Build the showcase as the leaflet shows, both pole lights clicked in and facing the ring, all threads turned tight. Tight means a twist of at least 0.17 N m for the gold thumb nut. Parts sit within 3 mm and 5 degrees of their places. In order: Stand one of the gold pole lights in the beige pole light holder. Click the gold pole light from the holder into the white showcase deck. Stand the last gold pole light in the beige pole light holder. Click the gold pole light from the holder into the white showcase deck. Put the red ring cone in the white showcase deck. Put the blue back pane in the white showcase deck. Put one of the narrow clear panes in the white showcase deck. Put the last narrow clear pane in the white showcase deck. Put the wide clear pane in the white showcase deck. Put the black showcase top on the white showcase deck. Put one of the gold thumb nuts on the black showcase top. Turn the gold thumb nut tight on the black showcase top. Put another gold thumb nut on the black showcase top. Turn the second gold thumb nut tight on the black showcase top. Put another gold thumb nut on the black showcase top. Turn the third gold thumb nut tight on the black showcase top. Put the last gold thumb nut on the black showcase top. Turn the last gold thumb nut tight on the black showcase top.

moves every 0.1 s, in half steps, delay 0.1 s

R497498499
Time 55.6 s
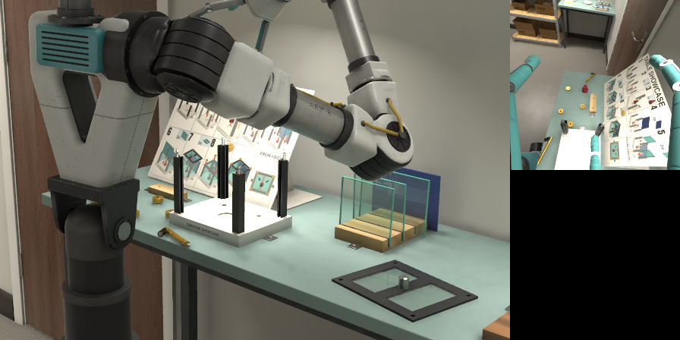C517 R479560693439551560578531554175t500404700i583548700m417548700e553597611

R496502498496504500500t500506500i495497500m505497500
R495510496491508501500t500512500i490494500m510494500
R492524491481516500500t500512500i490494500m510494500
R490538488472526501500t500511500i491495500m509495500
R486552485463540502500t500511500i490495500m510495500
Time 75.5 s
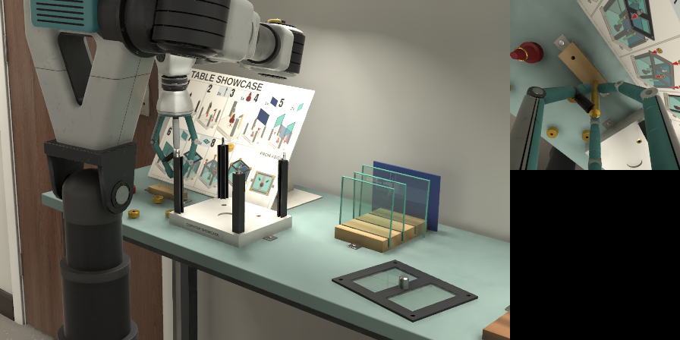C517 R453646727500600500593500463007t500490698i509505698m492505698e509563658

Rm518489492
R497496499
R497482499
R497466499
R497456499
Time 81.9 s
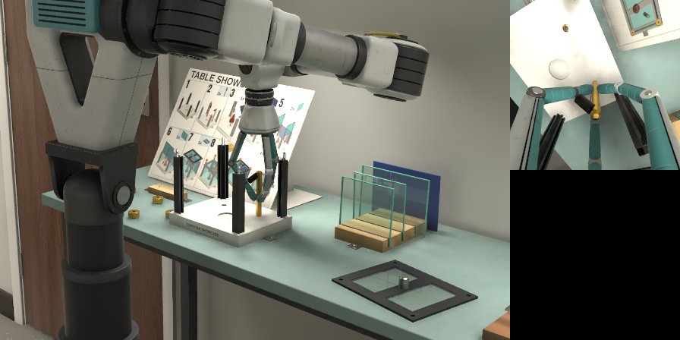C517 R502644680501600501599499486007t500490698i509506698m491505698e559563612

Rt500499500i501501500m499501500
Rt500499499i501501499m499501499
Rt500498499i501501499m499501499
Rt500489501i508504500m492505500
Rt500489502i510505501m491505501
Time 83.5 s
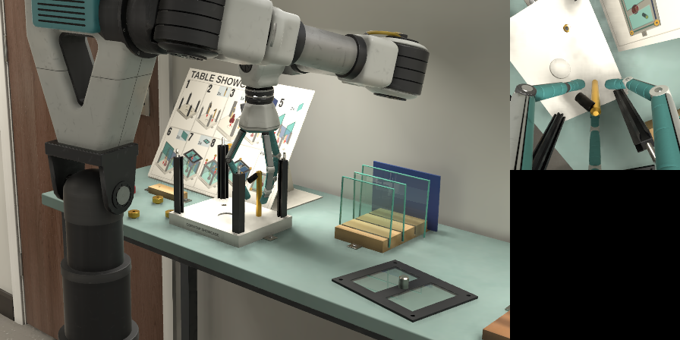C517 R502643680501600501599499486035t500476699i521512699m479512700e559562613

R478488499
R481480500
R486464500
R493446500
R496432500
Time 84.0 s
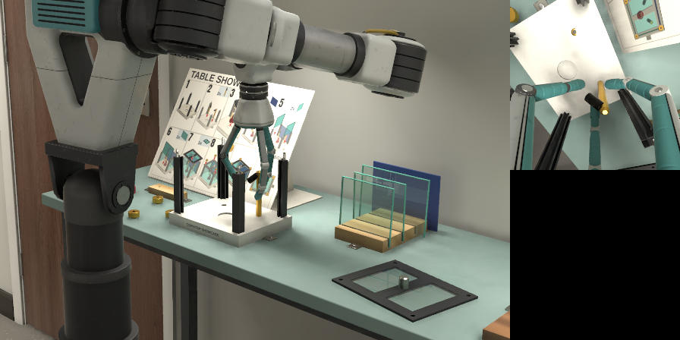C517 R499640680501600501599499486035t500476699i521512699m479512700e558561615

R497426499
R497436499
R496452498500498500500
R492466498503486498500
R486472497508472497500
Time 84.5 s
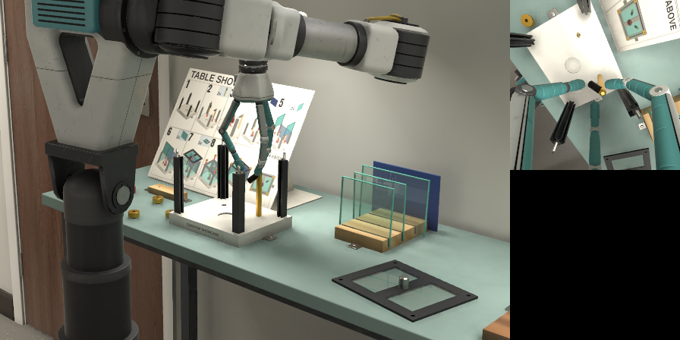C517 R499626680501600501599499487035t500476699i521512699m479512700e559555615

R475472494516448495500
R468470494521428492500
R462468493525414487500
R461470491525412484500
R468474494521426484500
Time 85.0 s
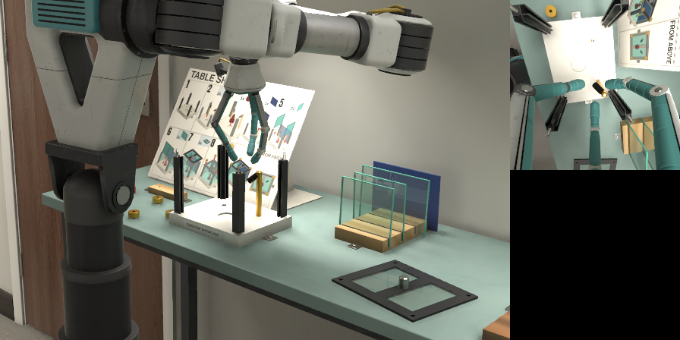C517 R494619680503599516594492533035t500476699i521512699m479512700e561550614

R475482494516446488500
R486490497507470493500
hold
hold
R496498500500500500500
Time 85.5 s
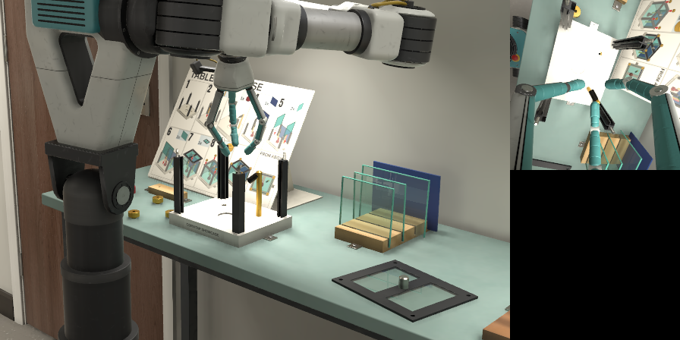C517 R490617680503597526578481559035t500476699i521512699m479512700e561548613

hold
hold
B502506504
B505517510
B508530517
B511542524
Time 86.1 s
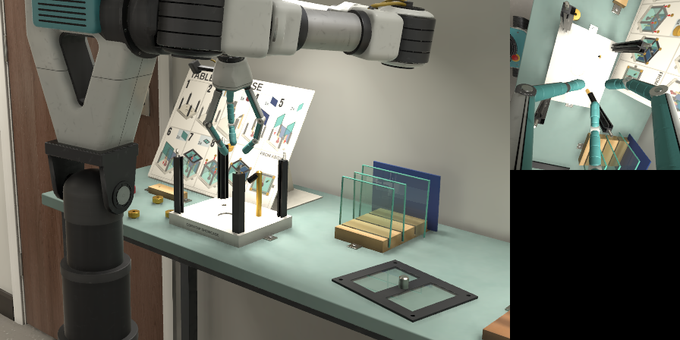C517 R488616682502596526578482560035t500476699i521512699m479512700e559548618

R484498508 B513551530
B515557534
B516561536
B516562537
B516561537
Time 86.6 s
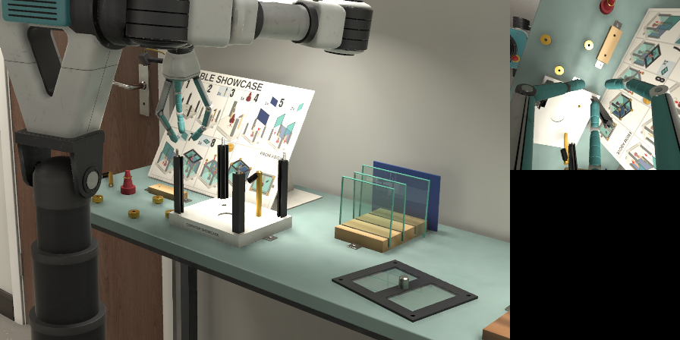C517 R456617710500597526570481569035t500476699i521512699m479512700e534548655

B515557536
B513551532
B511543527
B509534521
B506523514
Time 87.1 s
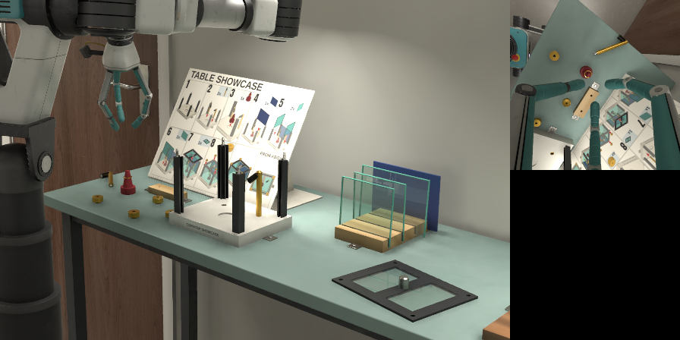C517 R420617734497597525561481577035t500476699i521512699m479512700e507548687

B503511506
hold
hold
hold
hold
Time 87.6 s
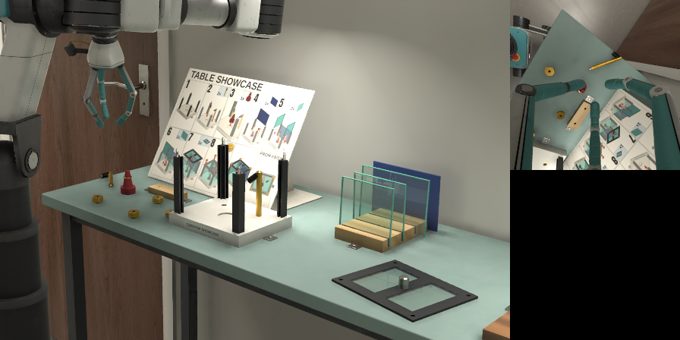C517 R414617738496597526559482578035t500476699i521512699m479512700e502548692

hold
hold
hold
hold
hold
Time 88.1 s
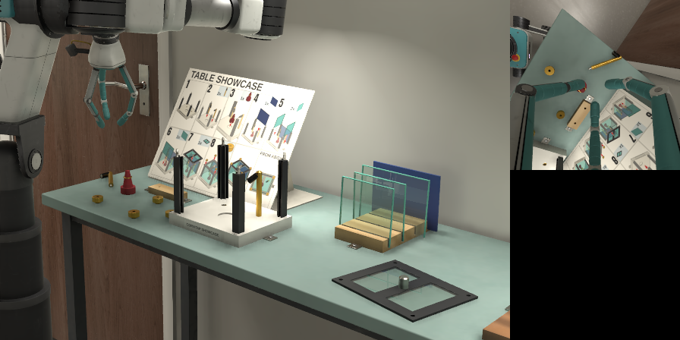C517 R413617739496597526559482578035t500476699i521512699m479512700e500548694

hold
R495504508491490496500
R491512520481480493500
R489532535469466489500
R487554546461454487500
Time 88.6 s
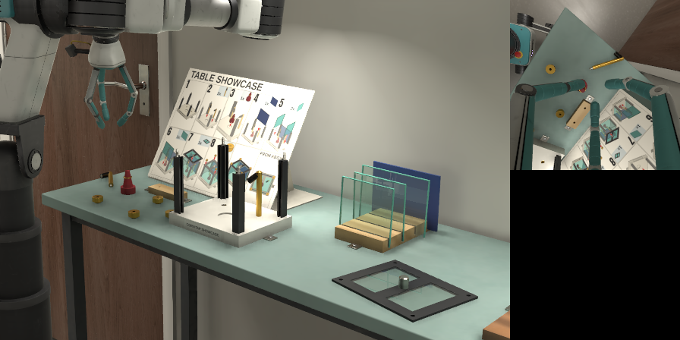C517 R413618740497598519553486584035t500476699i521512699m479512700e497549697

R486576556452444488500
R485590562445438492500
R484596565443436496500
R485596562443438500500
R487584553451446505500
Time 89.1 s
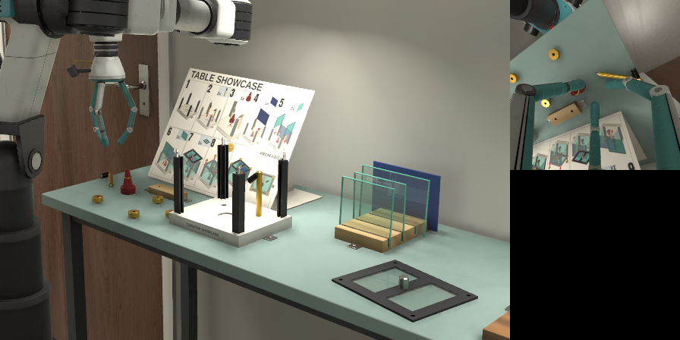C517 R411634749503599483517516597035t500476699i521512699m479512700e480555710

R490570544459456507500
R494550532469468508500
R497534521478478507500
R498520511
R498508504497494502500
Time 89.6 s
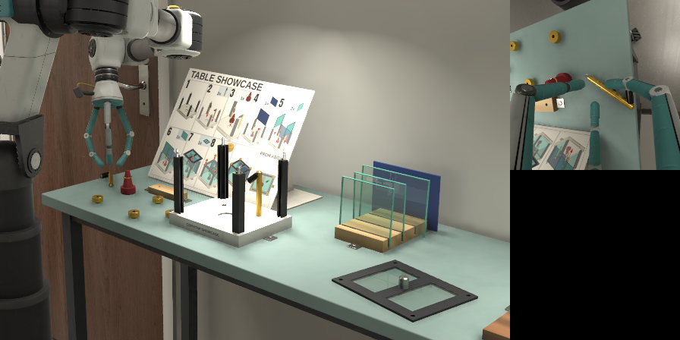C517 R409649757508588454484547587035t500476699i521512699m479512700e453564719

hold
hold
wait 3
R497498499
R497498502
hold
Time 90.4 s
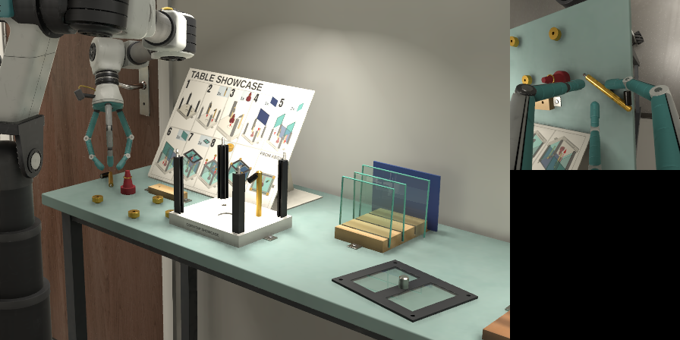C517 R409649757509588454483547587035t500476699i521512699m479512700e453564719

hold
hold
R498516497t500502500i498498500m503498500
R498534497501502497500t500503499i497498499m504498499
R498546497t500511497i486492495m515492495
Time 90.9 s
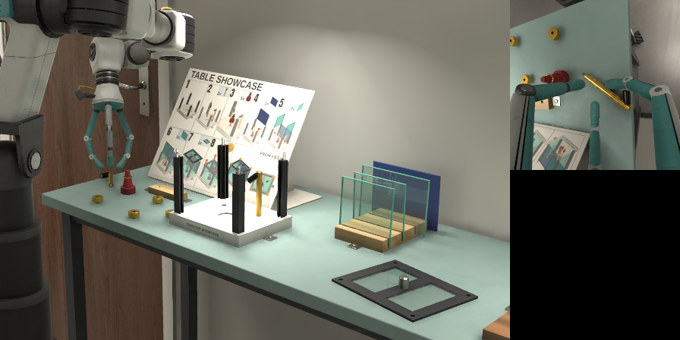C517 R409651758509588454483547587032t500477699i520511699m481511700e452565719

R496542498t500500501i499500500m501499500
R496528498t500508498i490494497m511494497
Rt500497502i505503503m494504503
Rt500498501m495503502
Ri507504503m492505503
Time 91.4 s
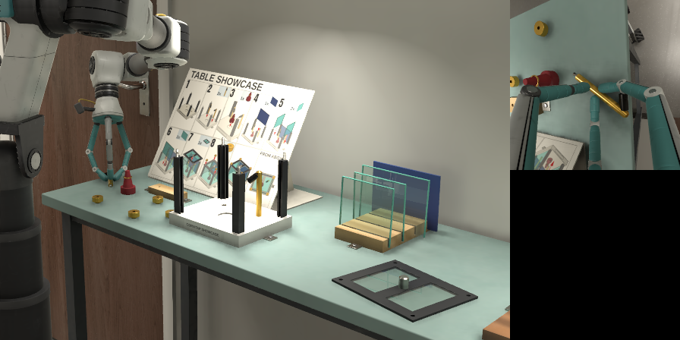C517 R409658758509588454484547587017t500483699i513507698m488507698e449568719

Ri506504502m493504502
R499500498t500495500i489494498m511494498
Ri486493496m515493495
hold
Ri491498497m509498497
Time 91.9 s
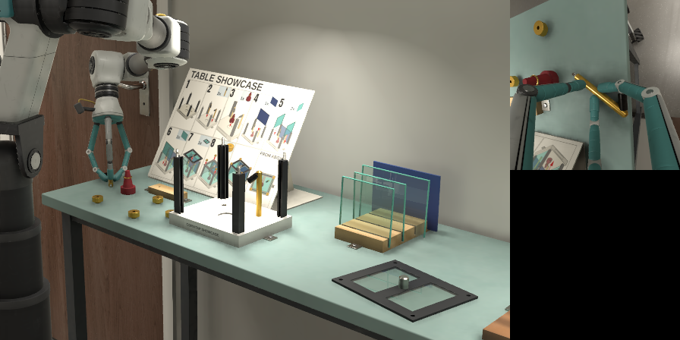C517 R409658758509588454484547587017t500476700i510503698m491503698e449568719

Ri491500497m508500498
hold
hold
Ri491499497m509499497
hold
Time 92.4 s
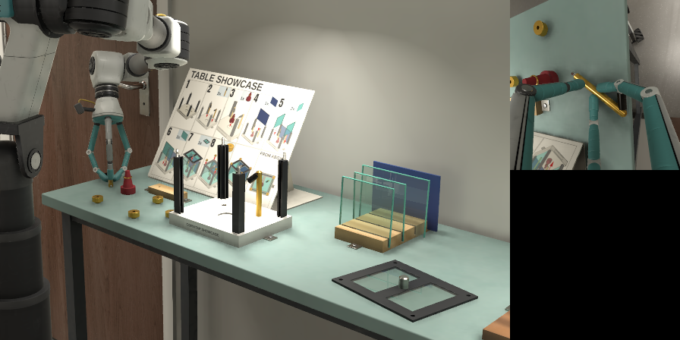C517 R409658758509588454484547587017t500475700i510504698m490503698e449568719

hold
R497478499
R497460499
R497448499
R499452498500500500500
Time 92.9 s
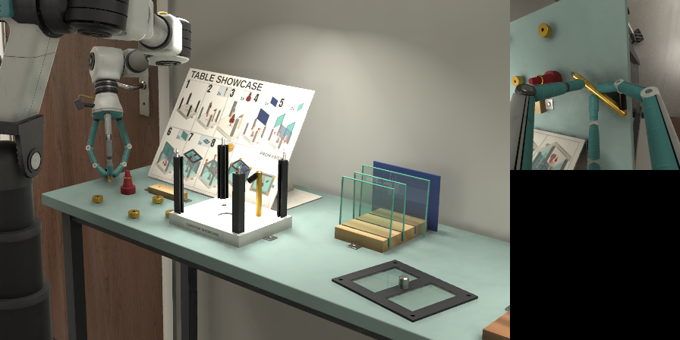C517 R409654758509588454484547587017t500475700i510504698m490503698e450567719

R498468497
hold
hold
hold
R501476497502502496500
R506454491505506490500
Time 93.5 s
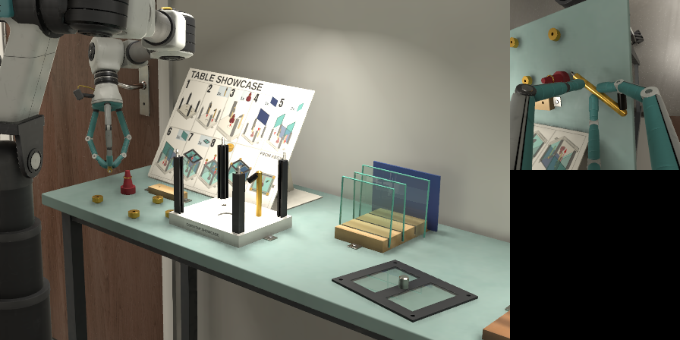C517 R409649758509588454484547587017t500475700i510504698m490503698e453564720

R519440478513520473500
R534442464525534453500
R551450449541550434500e558426494
R562460437555562423500e545404500
R570472427567570419500e529404501
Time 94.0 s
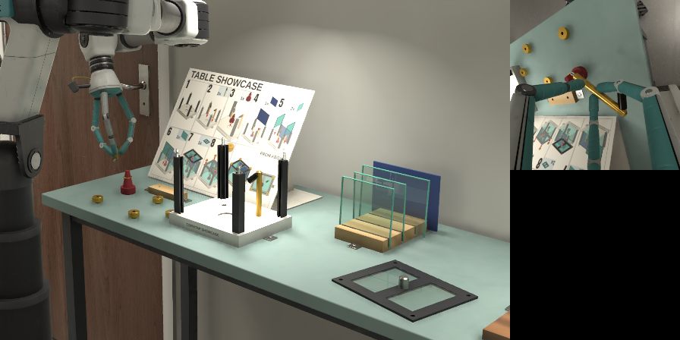C517 R417638752528590467516530594017t500475700i510504698m490503698e464550719

R573480425576572421500e503404505
R573490425586568427500e484428508
R576502426591564431500e471460511
R573510428595558437500e457480515
R572518433598552445500e445498518
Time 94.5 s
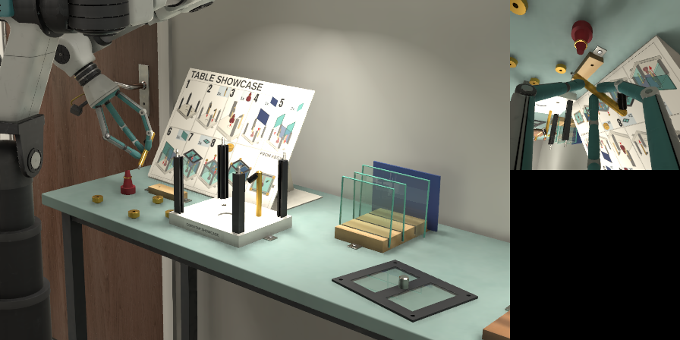C517 R437635738567574495557453568017t500475700i510504698m490503698e461536721

R562518444590540455500
R552522451576530464500
R537524465555520475500
R523524476537514484500
R511516488521508492500
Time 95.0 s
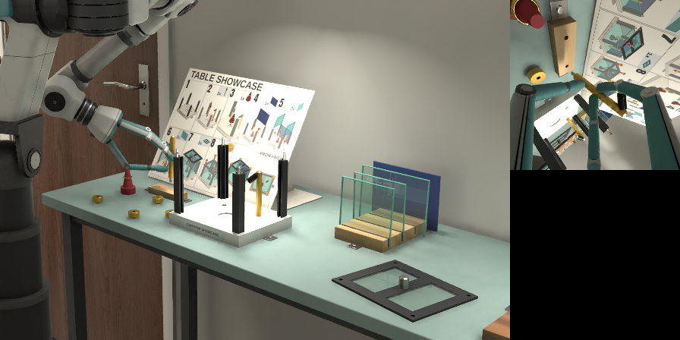C517 R451638728587549512547413513017t500475700i510504698m490503698e452543723

hold
hold
hold
R494508499498498501500
R494518499
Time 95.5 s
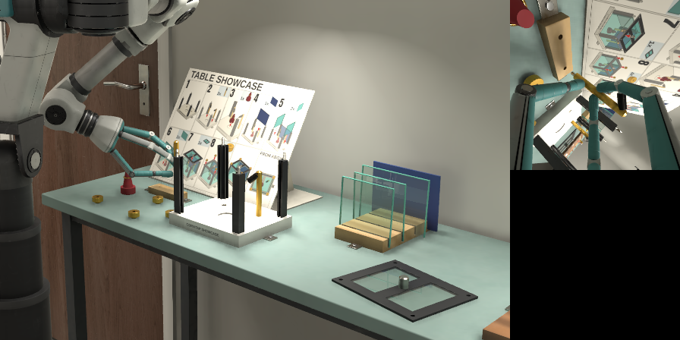C517 R452640728588546513545411506017t500475700i510504698m490503698e452544723

R494522499
R496520500
R497518499
R499516498
R499512498
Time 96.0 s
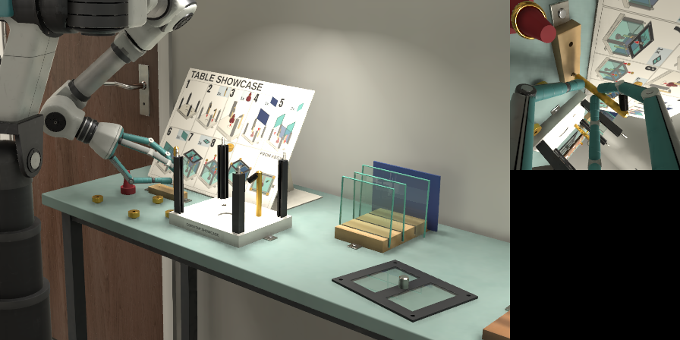C517 R451644728588546513546411507019t500475700i510506698m490506698e450547723

hold
hold
R496500498
hold
Ri494497498m506497498
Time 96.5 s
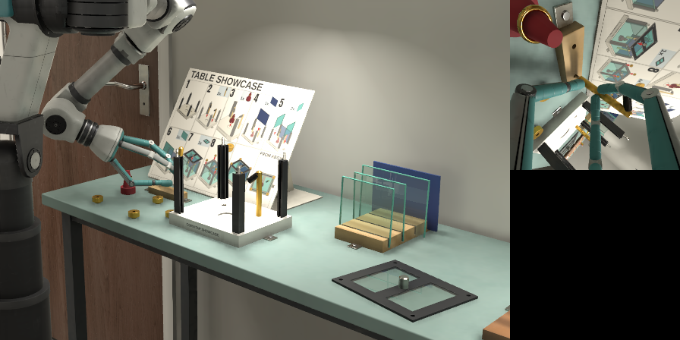C517 R452645728588546513546411507017t500475700i508506698m491506698e450548723

Ri498499499m502499499
Ri501500500m499500500
Rt500498500i501501500m499501500
Rt500496500i506503501m495503501
Rt500492500i514507501m487507501
Rt500495500i513506501m487507501
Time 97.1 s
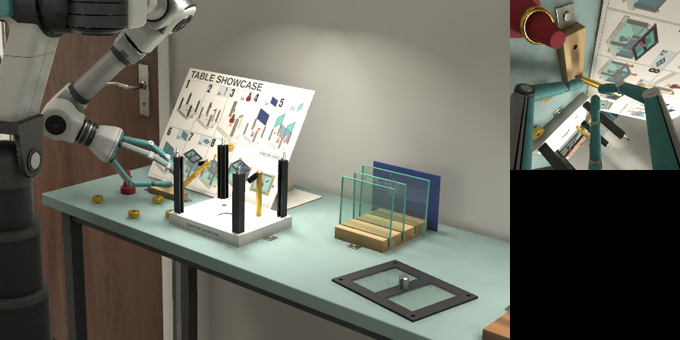C517 R451646728588546513546411507025t500472700i512508698m488508698e450549723

Rt500499500i509504501
Rt500503500m496502501
Rt500504500
hold
Rt500501500
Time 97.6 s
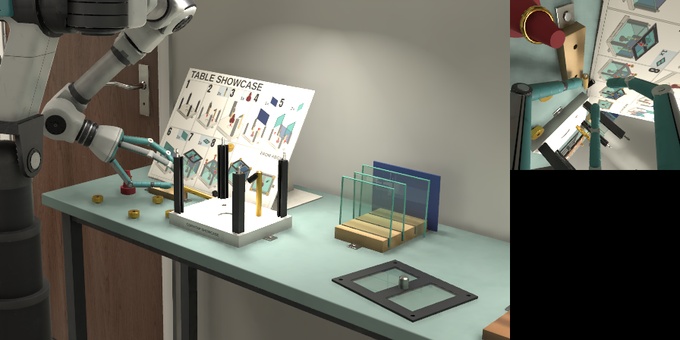C517 R451646728588546513546411507043t500471700i523514699m476514700e450549723

R499496498498500504500
R503492501496500524500
R508490502492500548500
R514486503488500571500
R518484503485498585500
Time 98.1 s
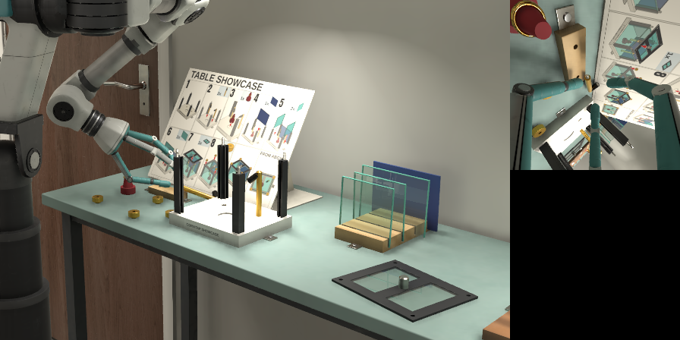C517 R452646728578561511560421510042t500472700i523513699m476514700e458544722

R518484503477486590500
R518486503470468588500
R518490503470448580500
R515492502474436571500
R513494501481438557500
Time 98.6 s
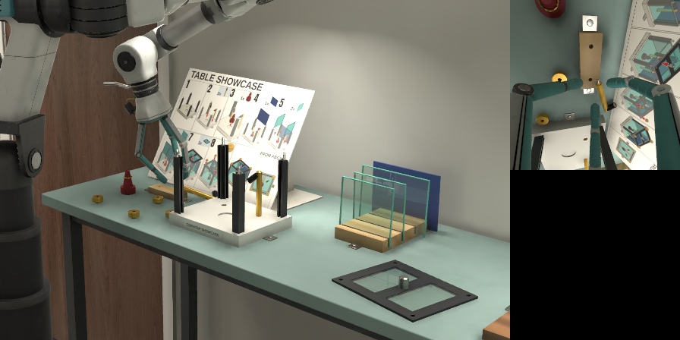C517 R453646728524597503590476537042t500472700i524513699m476514700e500529695

R508496502490450540500
R501498502495470522500
hold
R497498499499496503500
hold
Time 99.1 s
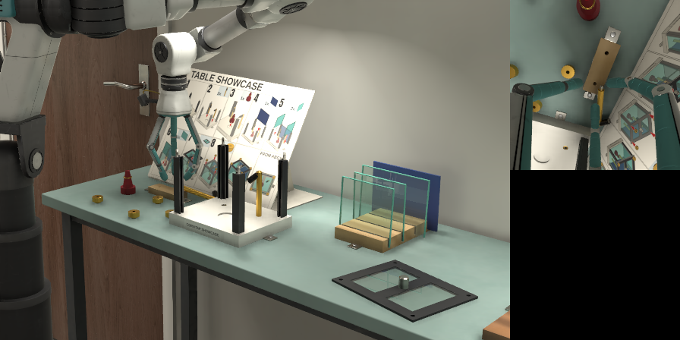C517 R453646728500600500578500562042t500472700i524513699m476514700e513532677

hold
R499490498499520498500t500503500i498499500m503498500
R501484497500544496500t500505500i496498500m505497500
R503482498499574491500t500505500i496498500
R505488497500594488500t500505500i496498500m504497500e495494508
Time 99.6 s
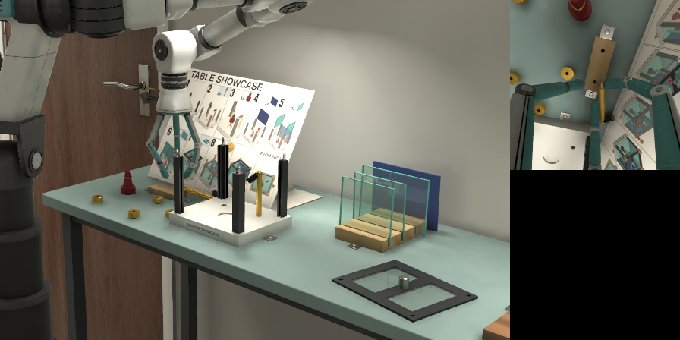C517 R454645728501600500587499549035t500476700i521512699m480512700e513532677

R508494497500612486500t500505499i495497499m506496498e491492515
R510500496502622485500t500515495i482489494m519489493e491498515
R510502496505628482500t500502499i497498499m503498499e491502515
R510504496509630480500t500495502i505503502m494504503e488502519
R510502496512630481500t500492503m489506504e491500515
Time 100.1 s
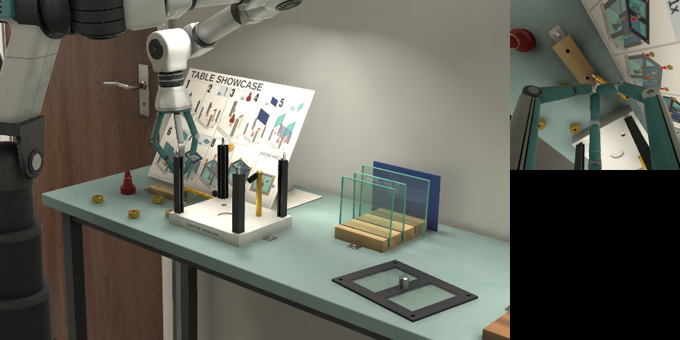C517 R456644727510599496593489465011t500486697i510506697m491505697e511531681

R510502496515630479500
R510504496517628478500
R510504496518628477500
R511502498523628476500e489508516
R510502496526626477500e491504513
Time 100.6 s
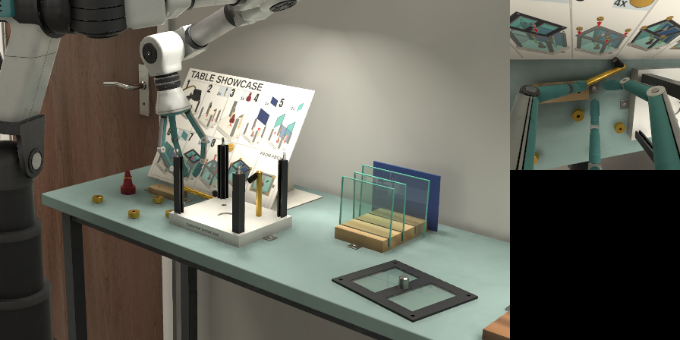C517 R460645726521598492520488403027t500480699i517510699m483510699e508532685

R510502496527626476500
R510504496529626475500
R510502496532624472500
R510502496534624471500e491514515
R510502496537622469500e488514515
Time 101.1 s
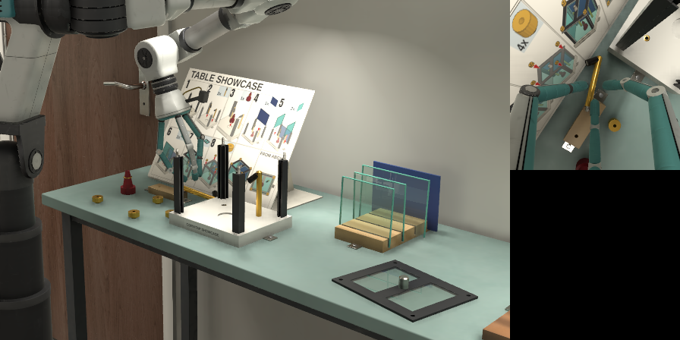C517 R463646726530595489432513428027t500480699i517510699m483510699e505534689

R510504496538620471500e490512514
R508504497538614471500
R508502497538602474500
R506500498531582478500
R503500498524560482500
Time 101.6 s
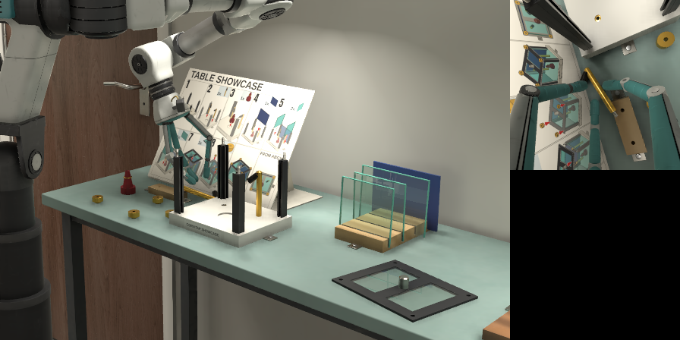C517 R466647725539591485409540509027t500480699i517510699m483510699e502537692

R501500497514534489500
hold
R497498499502504499500
hold
hold
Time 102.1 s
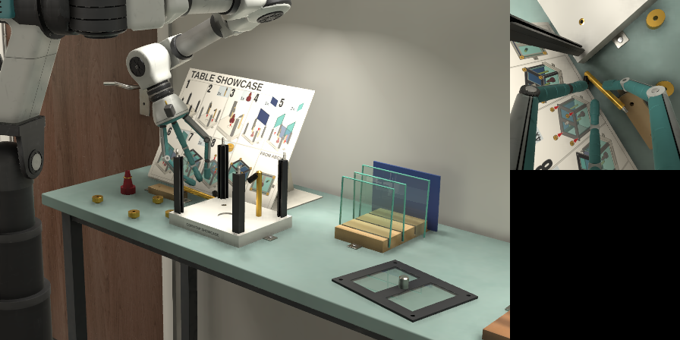C517 R467647725541590485416544531027t500480699i517510699m483510699e502538693

R497516499t500502500i498499500m502499500
R497532499t500506499i493496498m508496498
R496544498t500501500i499499500m502499500
R497540499
R497526499t500498501i502501501m497502501
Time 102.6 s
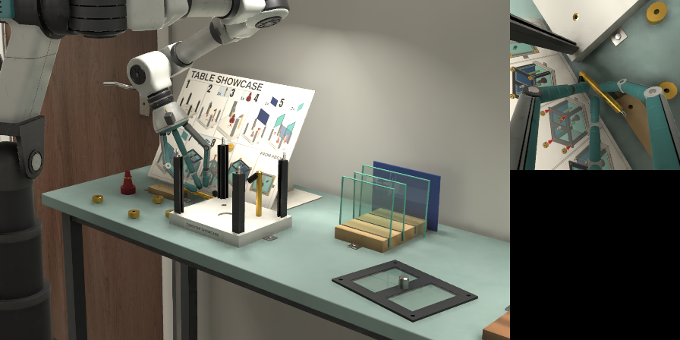C517 R467653725541590484416544531019t500483699i514508699m487507699e501541694

hold
hold
hold
Rt500493500i490495499m510494499
Ri487492496m513492496
Ri487492495m514492495
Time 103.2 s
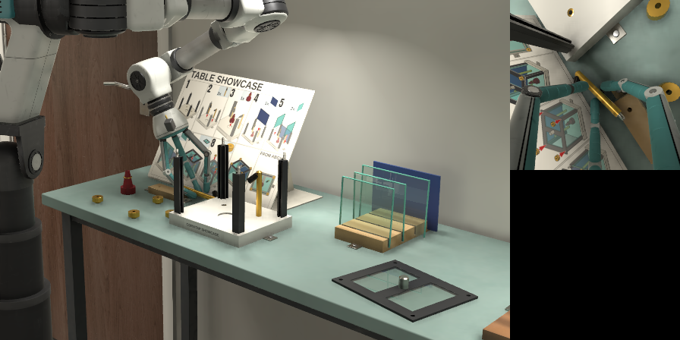C517 R467656725541590485416544531018t500478700i511506699m489506699e500544695

Ri484493494m516493494
Ri485496495m515496495
Rm515498495
Ri485499495
hold
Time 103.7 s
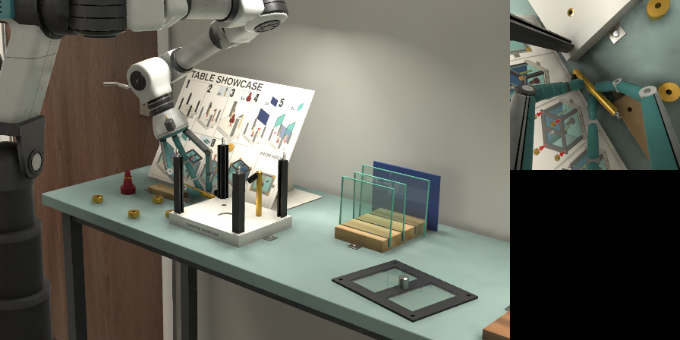C517 R467655725541590485416544531017t500475700i510501698m490501698e500544695

Ri485498495
hold
hold
R497478499
R497458499e509472492
R497448499
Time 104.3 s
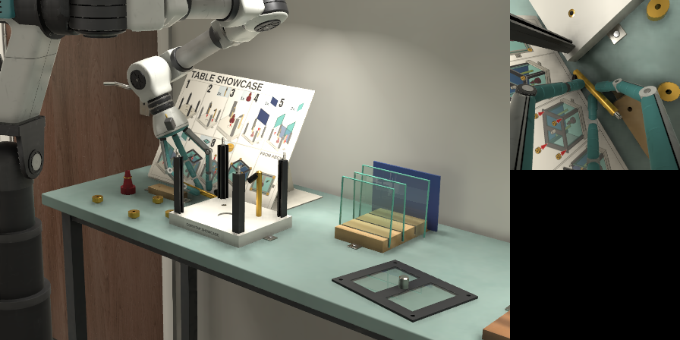C517 R467654725541590485416544531017t500475700i510501698m490501698e500543695

R498454497
R498470497
hold
hold
R497496499
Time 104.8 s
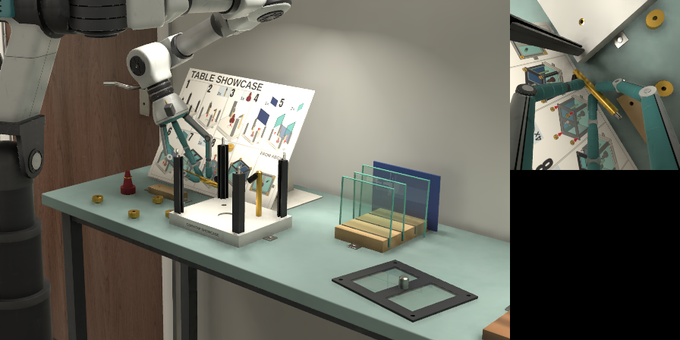C517 R467647725541590485416544531017t500475700i510501698m490501698e502538693

hold
R494494499
R479482501500496500500
R457468503501490497500
R425460509502480496500
R396460511503470493500
R374464514502464492500e411486580
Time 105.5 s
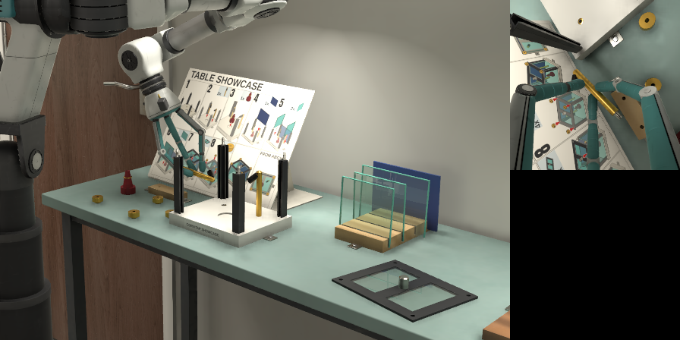C517 R459642726543589489414545525017t500475700i510501698m490501698e495536700

R362470514501462490500e389488587
R357478517500462488500
R357488517500462486500
R356500515500462486500
R358512514500462486500
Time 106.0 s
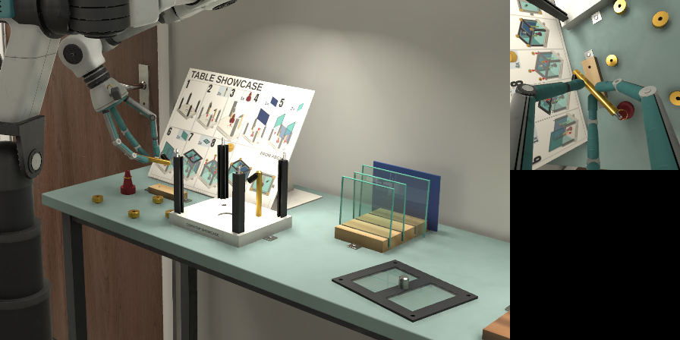C517 R430637731552585503415552500017t500475700i510501698m490501698e466536719

R358522514498464485500
R365532515498466485500
R387552512499472487500
R415568509500478488500
R453570504500486493500
